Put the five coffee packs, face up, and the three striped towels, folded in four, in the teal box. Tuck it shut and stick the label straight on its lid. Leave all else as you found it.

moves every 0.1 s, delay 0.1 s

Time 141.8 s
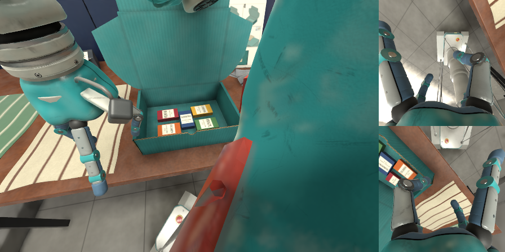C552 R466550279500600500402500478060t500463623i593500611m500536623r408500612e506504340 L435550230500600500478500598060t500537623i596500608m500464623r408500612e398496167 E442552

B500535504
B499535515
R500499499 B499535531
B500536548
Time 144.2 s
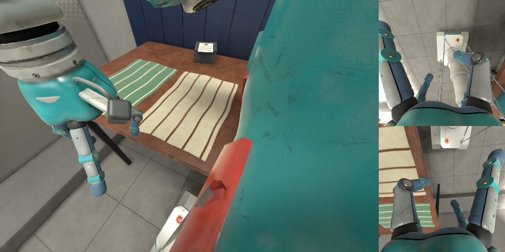C552 R466550279500600500402500478060t500463623i593500611m500536623r408500612e505504340 L434550229500600500478500598060t500537623i596500608m500464623r408500612e398496167 E442552

B559555478
B561554478
L501499500 B561552478
B558551478
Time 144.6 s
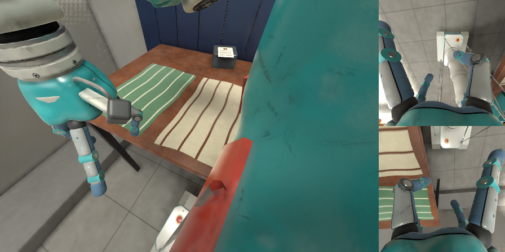C552 R466550279500600500402500478060t500463623i593500611m500536623r408500612e506504339 L435550230500600500478500598060t500537623i596500608m500464623r408500612e398496166 E442552

B554551478
B548550478
B540549477
R503498499 B531549477
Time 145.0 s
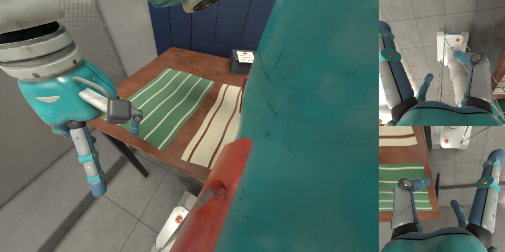C552 R466550279500600500402500478060t500463623i593500611m500536623r408500612e506503339 L435550230500600500478500598060t500537623i596500608m500464623r408500612e399496166 E442552

B521548477
B510548477
B501548475
B496548470
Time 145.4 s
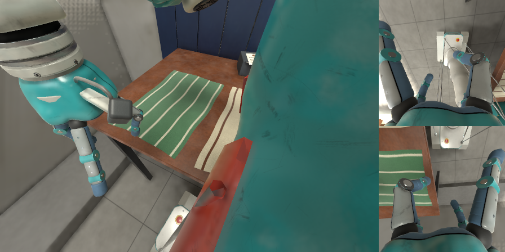C552 R466550279500600500402500478060t500463623i593500611m500536623r408500612e506504339 L435550229500600500478500598060t500537623i596500608m500464623r408500612e399496166 E442552

B494547478
B494544492
B494544484
B495544468
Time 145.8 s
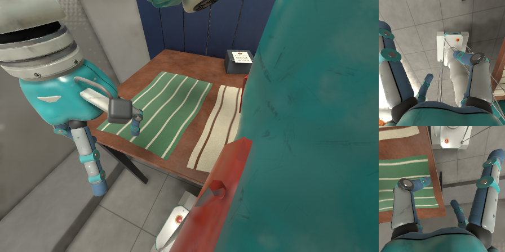C552 R466550279500600500402500478060t500463623i593500611m500536623r408500612e506503340 L435550230500600500478500598060t500537623i596500608m500464623r408500612e399496167 E442552

B494542466
B494541456
B494539454
B494537452
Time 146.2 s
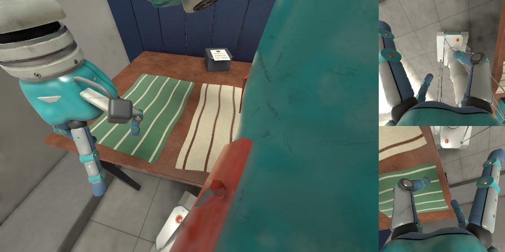C552 R466550279500600500402500478060t500463623i593500611m500536623r408500612e506504340 L435550230500600500478500598060t500537623i596500608m500464623r408500612e398496167 E442552

L500499501 B494535443
R501499501 B495533440
B495530438
R500499500 B495528430
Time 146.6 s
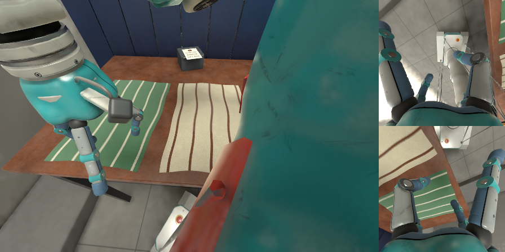C552 R466550280500600500402500478060t500463623i593500611m500536623r408500612e506504340 L435550230500600500478500598060t500537623i596500608m500464623r408500612e398496167 E442552

B496526428
R501499500 B497523426
L500499500 B497520420
B497518417
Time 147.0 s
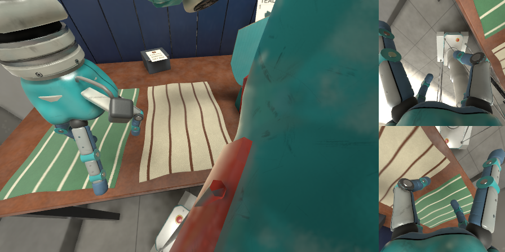C552 R466550280500600500402500478060t500463623i593500611m500536623r408500612e506504340 L435550230500600500478500598060t500537623i596500608m500464623r408500612e398496167 E442552

B498515419
L501499500 B499512421
R500499500500501500500 B500510418
B500508417
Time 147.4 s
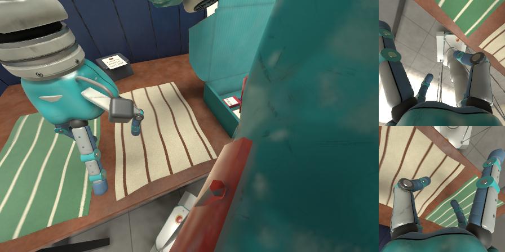C552 R466550280500600500402500479060t500463623i593500611m500536623r408500612e506504340 L435550230500600500478500598060t500537623i596500608m500464623r408500612e398496167 E442552

B501505420
B501502425
B502500427
B503498429
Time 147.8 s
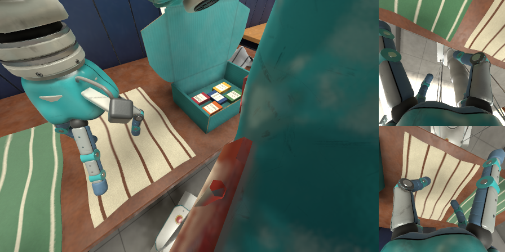C552 R466550280500600500402500479060t500463623i593500611m500536623r408500612e506504340 L435550230500600500478500598060t500537623i596500608m500464623r408500612e398496167 E442552

B503495433
B502494438
B502491444
B502489451
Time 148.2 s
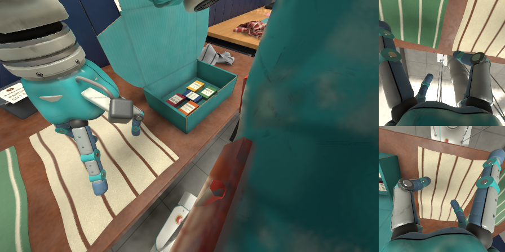C552 R466550280500600500402500479060t500463623i593500611m500536623r408500612e506504340 L435550230500600500478500598060t500537623i596500608m500464623r408500612e398496167 E442552

R500499501 B501488457
B500486464
B500484470
R501499499500499500500 B499483476
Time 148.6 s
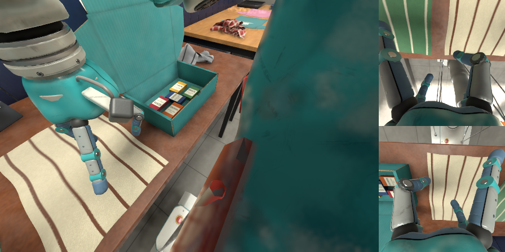C552 R466550280500600500402500479060t500463623i593500611m500536623r408500612e506504340 L435550230500600500478500598060t500537623i596500608m500464623r408500612e398496167 E442552

R500499500 B499482483
B499481486
L502498499 B499481493
hold
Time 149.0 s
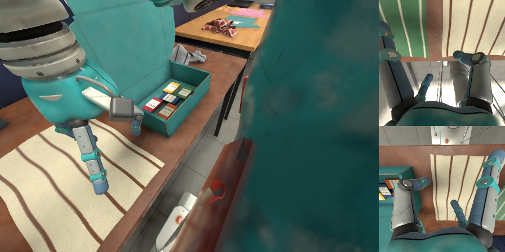C552 R466550280500600500402500478060t500463623i593500611m500536623r408500612e506503340 L435550230500600500478500598060t500537623i596500608m500464623r408500612e399496167 E442552

hold
hold
B500500500 E506500
E526500
